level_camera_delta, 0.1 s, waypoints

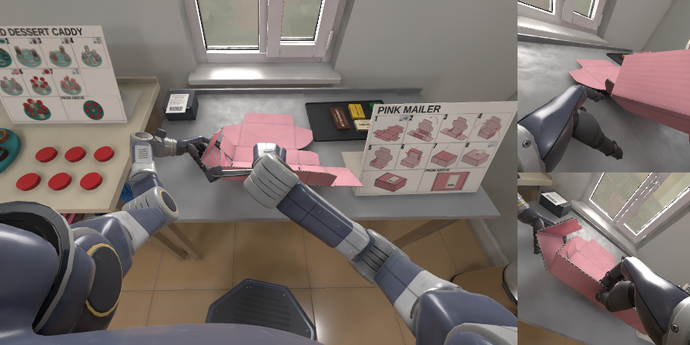R 8 486 323, 0 99 15, 2 -15 99, 0, tips 16 37 124, 23 49 125, 5 49 123, -10 43 56, -22 42 51. L -160 632 476, 76 52 -39, -45 -2 -89, 96, tips 15 12 123, 23 -102 126, 6 -106 125, -10 -41 66, -21 -39 59. Base. Head 10 57. Camera 1429, 0 84 55, 100 0 0

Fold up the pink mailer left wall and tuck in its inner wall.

R500491502500500500501t504537481i495482491m500488492r500500500l500500500 L499500500499498498499t500500500i500497499m500500500r500500499l500500499 B500500500
